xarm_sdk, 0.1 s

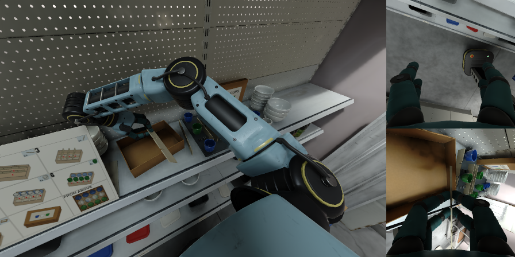R 524 -170 178, -7 -68 -73, -8 -73 68, 0, tips 18 -6 129, 19 8 131, -19 8 131, -19 -6 129. L 342 441 124, 0 0 -100, 0 -100 0, 112, tips 19 66 131, 19 -66 131, -19 -66 131, -19 66 131. Base. Head -42 43. Camera 115 -53 544, 54 -49 -69, -67 -74 0
right.set_servo_cartesian([524.1, -170.0, 177.7, 137.2, -0.2, -5.8])
right.set_gripper_position(0)
right.move_thumb(18.5, -5.9, 129.2)
right.move_index(18.6, 7.9, 131.1)
right.move_middle(-18.6, 8.1, 130.6)
right.move_ring(-18.6, -5.8, 129.0)
left.set_servo_cartesian([341.7, 441.4, 124.1, 179.9, 0.1, 0.0])
left.set_gripper_position(850)
left.move_thumb(18.6, 66.1, 131.0)
left.move_index(18.6, -66.1, 131.0)
left.move_middle(-18.6, -66.1, 131.0)
left.move_ring(-18.6, 66.1, 131.0)
base.move(0.0, 0.0, 0.0)
head.move(-42.0, 43.3)

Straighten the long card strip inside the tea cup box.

right.set_servo_cartesian([518.4, -185.5, 177.6, 143.3, 0.1, -24.8])
right.move_thumb(18.5, 1.1, 126.3)
right.move_index(18.6, -9.8, 122.2)
right.move_middle(-18.6, -7.3, 122.7)
right.move_ring(-18.6, 5.4, 123.5)
left.set_servo_cartesian([341.9, 441.4, 123.8, 179.9, 0.2, 0.0])
base.move(-0.1, 0.0, 0.0)
